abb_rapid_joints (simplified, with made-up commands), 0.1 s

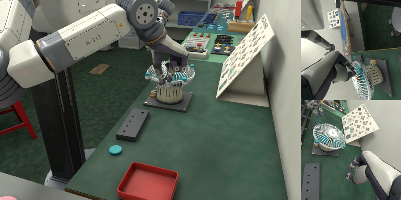R joints 33 55 -29 120 75 -75 -11, 469 -206 181, 0 0 -100, 56 83 0, 1, tips 15 34 124, 16 58 125, 7 44 74, -10 40 66, -21 39 60. L joints 51 67 -75 135 100 -34 -106, 355 73 164, 54 -53 -65, 71 70 1, 0, tips 15 -39 125, 16 -55 126, 6 -43 74, -10 -40 66, -21 -39 59. Torso joints 729. Base. Camera 628 -820 459, -28 83 -48, 95 32 0
T_ROB_R: MoveAbsJ [32.9,54.6,-29.0,119.8,75.3,-75.4,-11.4], v10, fine, tool0;
T_ROB_R: g_MoveTo 1.3;
T_ROB_R: Set_thumb [15.0,34.4,123.9];
T_ROB_R: Set_index [15.8,57.8,125.4];
T_ROB_R: Set_middle [6.5,43.5,74.3];
T_ROB_R: Set_ring [-10.0,40.2,65.8];
T_ROB_R: Set_little [-21.2,38.9,59.7];
T_ROB_L: MoveAbsJ [51.0,66.8,-75.2,134.9,99.6,-34.4,-105.8], v10, fine, tool0;
T_ROB_L: g_MoveTo 0.0;
T_ROB_L: Set_thumb [15.0,-39.5,125.0];
T_ROB_L: Set_index [16.3,-54.9,126.1];
T_ROB_L: Set_middle [6.1,-43.2,74.1];
T_ROB_L: Set_ring [-10.2,-40.1,65.6];
T_ROB_L: Set_little [-21.4,-39.0,59.3];
Set_torso [729.0];
Set_base [0.0,0.0,0.0];

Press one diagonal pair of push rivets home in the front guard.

T_ROB_R: MoveAbsJ [36.5,46.2,-35.1,120.7,64.1,-77.5,-0.4], v400, fine, tool0;
T_ROB_R: g_MoveTo 0.0;
T_ROB_R: Set_thumb [15.0,37.3,123.9];
T_ROB_R: Set_index [16.8,52.8,125.5];
T_ROB_R: Set_middle [6.5,43.5,74.4];
T_ROB_R: Set_ring [-10.1,40.8,65.0];
T_ROB_R: Set_little [-20.9,39.0,59.2];
T_ROB_L: MoveAbsJ [56.8,62.2,-75.9,133.3,97.1,-44.1,-92.5], v300, fine, tool0;
T_ROB_L: Set_thumb [14.9,-43.3,123.6];
T_ROB_L: Set_index [16.7,-50.9,126.0];
T_ROB_L: Set_middle [6.1,-43.2,73.2];
T_ROB_L: Set_ring [-10.3,-40.0,65.6];
T_ROB_L: Set_little [-21.1,-38.9,59.1];
